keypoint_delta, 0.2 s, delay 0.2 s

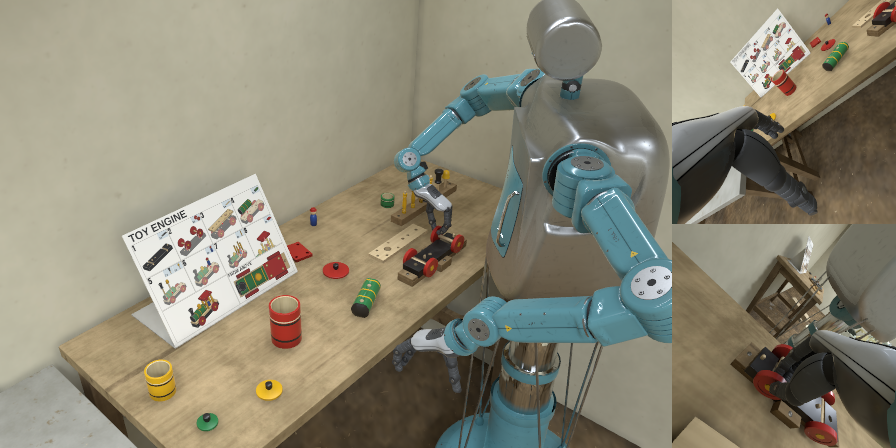R 291 1019 1608, 3 100 -3, 75 -4 -66, 7, tips 15 35 124, 21 57 125, 4 57 125. L 173 916 914, -1 100 0, 83 1 -55, 96, tips 15 12 123, 21 -106 124, 4 -106 125. Base. Camera 1092, 0 53 85, 100 1 0

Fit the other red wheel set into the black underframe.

R500513500505500496495501505t501514495i499490496m500495498 L500500500 B500500500
